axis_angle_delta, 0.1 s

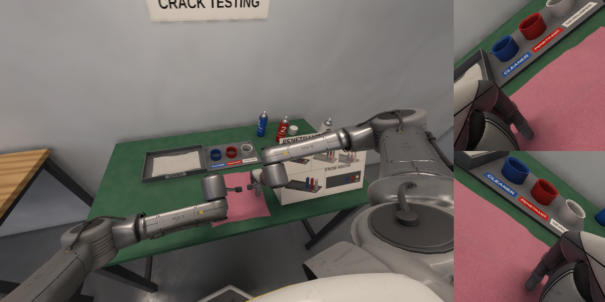R 478 -313 20, -9 2 -100, 98 -20 -9, 18, tips 15 26 134, 17 75 135, 7 46 80, -11 43 71. L 510 -140 20, -9 2 -100, -98 20 9, 19, tips 14 -25 134, 17 -75 135, 6 -47 80, -11 -43 71. Base. Head -22 44. Camera 131 -33 685, 66 -27 -70, -37 -93 0

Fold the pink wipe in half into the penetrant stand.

right position: -0.1 0.0 -0.4; gripper: 2.1; thumb: 0.0 -0.2 0.0; index: 0.0 0.2 0.0; middle: 0.0 0.0 0.0; ring: 0.0 0.0 0.1
left position: 0.0 -0.1 -0.4; gripper: 2.1; thumb: 0.0 0.0 0.0; index: 0.0 -0.2 0.0; middle: 0.0 0.0 0.0; ring: 0.0 0.0 0.0
base: 0.0 0.0 0.0
